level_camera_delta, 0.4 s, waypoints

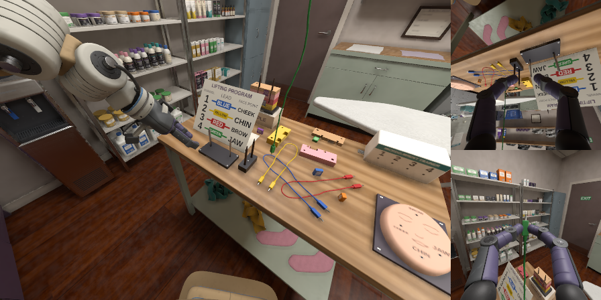R 140 -196 397, -28 -15 95, 96 0 29, 6, tips 0 -13 146, 0 10 146. L -95 273 333, 47 82 33, -55 -2 84, 27, tips 0 22 146, 0 -21 146. Base. Camera 459, 0 69 73, 100 0 0

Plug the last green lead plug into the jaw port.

R455501470502490501494t500514494i500480490 L527553475494507509501i500500500 B500500500
